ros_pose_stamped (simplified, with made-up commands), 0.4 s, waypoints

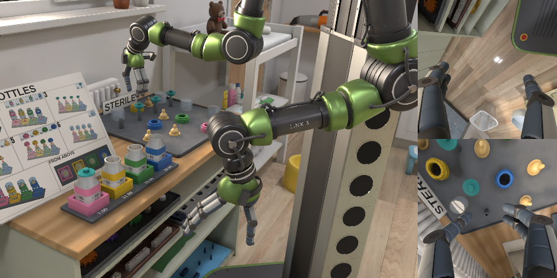R 433 -505 143, 0 1 -100, -53 85 1, 53, tips 0 -36 145, 12 35 146, -12 34 146. L 258 219 48, 30 0 -95, -95 0 -30, 126, tips 0 75 145, 12 -74 147, -12 -74 147. Base. Camera 429 911 592, -18 -89 -41, -98 17 5
right_pose: {position: {x: 0.4326, y: -0.5053, z: 0.1426}, orientation: {x: -0.273, y: 0.962, z: 0.003, w: 0.002}}
right_gripper: {position: 0.0531}
right_thumb: {thumb_x: 0.0000, thumb_y: -0.0357, thumb_z: 0.1452}
right_index: {index_x: 0.0115, index_y: 0.0346, index_z: 0.1462}
right_middle: {middle_x: -0.0115, middle_y: 0.0344, middle_z: 0.1463}
left_pose: {position: {x: 0.2579, y: 0.2189, z: 0.0478}, orientation: {x: -0.698, y: 0.700, z: -0.109, w: 0.108}}
left_gripper: {position: 0.1261}
left_thumb: {thumb_x: 0.0000, thumb_y: 0.0752, thumb_z: 0.1454}
left_index: {index_x: 0.0115, index_y: -0.0741, index_z: 0.1465}
left_middle: {middle_x: -0.0115, middle_y: -0.0741, middle_z: 0.1465}
base: {forward: 0.0000, left: 0.0000, turn_left: 0.000}

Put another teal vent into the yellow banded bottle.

right_pose: {position: {x: 0.4197, y: -0.5603, z: 0.1227}, orientation: {x: -0.262, y: 0.965, z: 0.000, w: 0.000}}
right_gripper: {position: 0.0533}
right_thumb: {thumb_x: 0.0000, thumb_y: -0.0360, thumb_z: 0.1453}
right_index: {index_x: 0.0115, index_y: 0.0349, index_z: 0.1463}
right_middle: {middle_x: -0.0115, middle_y: 0.0348, middle_z: 0.1464}
left_pose: {position: {x: 0.2578, y: 0.2186, z: 0.0479}, orientation: {x: -0.698, y: 0.700, z: -0.109, w: 0.108}}
base: {forward: -0.0001, left: 0.0000, turn_left: 0.000}
